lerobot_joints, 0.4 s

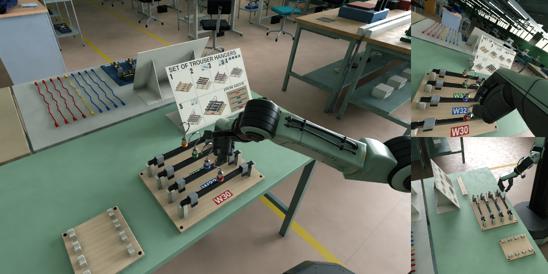R joints -29 10 101 -37 -93 71, 589 140 194, 12 5 -99, 66 -75 5, 10, tips 19 42 148, 27 70 149, 5 71 149, -16 66 145. Torso joints 827. Base. Camera 321 621 709, 43 -64 -63, -82 -57 2
{"j1.pos": -28.5, "j2.pos": 9.7, "j3.pos": 101.2, "j4.pos": -37.0, "j5.pos": -92.9, "j6.pos": 71.4, "grip.pos": 8, "thumb_x.pos": 19.1, "thumb_y.pos": 41.6, "thumb_z.pos": 148.1, "index_x.pos": 27.2, "index_y.pos": 69.6, "index_z.pos": 149.2, "middle_x.pos": 5.3, "middle_y.pos": 71.1, "middle_z.pos": 149.4, "ring_x.pos": -16.2, "ring_y.pos": 65.7, "ring_z.pos": 145.2, "t1.pos": 826.8, "forward.pos": 0.0, "left.pos": 0.0, "turn_left.pos": 0.0}

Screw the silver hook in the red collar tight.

{"j1.pos": -29.3, "j2.pos": 18.1, "j3.pos": 90.6, "j4.pos": -39.0, "j5.pos": -108.6, "j6.pos": 98.8, "grip.pos": 9, "thumb_x.pos": 19.1, "thumb_y.pos": 40.6, "thumb_z.pos": 148.0, "index_x.pos": 27.2, "index_y.pos": 69.5, "index_z.pos": 149.2, "middle_x.pos": 5.4, "middle_y.pos": 70.4, "middle_z.pos": 149.1, "ring_x.pos": -16.1, "ring_y.pos": 65.6, "ring_z.pos": 145.2, "t1.pos": 826.8, "forward.pos": -0.2, "left.pos": 0.0, "turn_left.pos": 0.0}
